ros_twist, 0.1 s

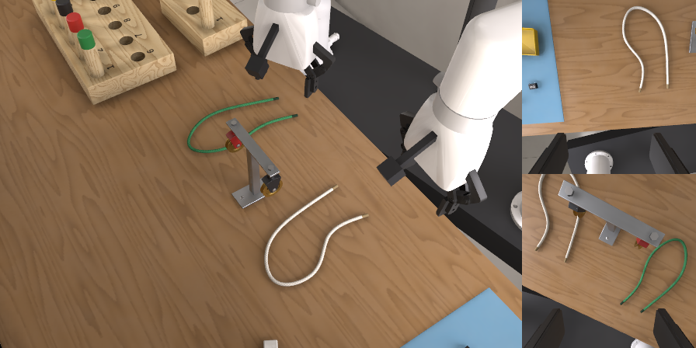R 380 -81 199, 9 6 -99, 28 -96 -3, 89. L 394 229 212, 7 -8 -99, -22 -97 6, 83. Camera 909 468 916, -40 -47 -79, -74 68 -3

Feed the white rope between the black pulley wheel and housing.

right_twist: {linear: {x: -0.008, y: -0.002, z: -0.055}, angular: {x: 0.21, y: -0.55, z: -0.47}}
right_gripper: {position: 0.069}
left_twist: {linear: {x: 0.032, y: -0.115, z: -0.016}, angular: {x: 0.08, y: -0.08, z: -1.18}}
left_gripper: {position: 0.078}
